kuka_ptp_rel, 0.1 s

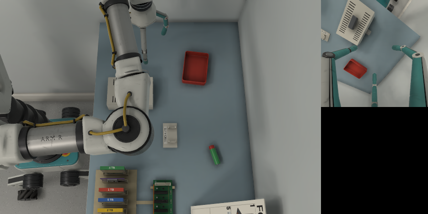R joints 100 6 -81 104 95 -98 11, 489 153 139, 1 1 -100, 4 100 1, 123, tips 0 -67 200, 59 34 200, -59 34 200. Torso joints 265. Camera 495 -417 1071, 3 35 -94, 100 -8 0

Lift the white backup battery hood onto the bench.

PTP_REL {A1 -0.69, A2 3.14, A3 0.08, A4 4.39, A5 0.01, A6 0.21, A7 1.84}
GRIP(103.9)
SET_thumb({thumb_x 0.0, thumb_y 3.7, thumb_z 0.0})
SET_index({index_x -3.6, index_y -1.7, index_z 0.0})
SET_middle({middle_x 3.6, middle_y -1.7, middle_z 0.0})
